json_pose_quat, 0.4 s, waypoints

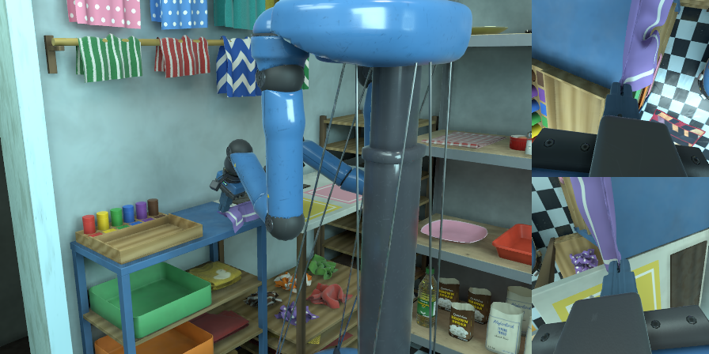R 423 -107 831, 45 9 -89, 89 0 45, 2. L 425 101 832, 44 -8 -89, -90 0 -44, 2. Base. Camera -748 1151 1323, 66 -71 -24, -73 -68 -1
{"right": {"position": [0.423, -0.107, 0.831], "rotation": [0.131, 0.680, 0.695, 0.193], "gripper": 0.002}, "left": {"position": [0.425, 0.101, 0.832], "rotation": [0.131, -0.683, 0.693, -0.189], "gripper": 0.002}, "base": [0.000, 0.000, 0.000]}

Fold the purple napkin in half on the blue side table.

{"right": {"position": [0.438, -0.107, 0.791], "rotation": [0.077, 0.693, 0.702, 0.142], "gripper": 0.000}, "left": {"position": [0.440, 0.101, 0.792], "rotation": [0.079, -0.695, 0.702, -0.135], "gripper": 0.003}}
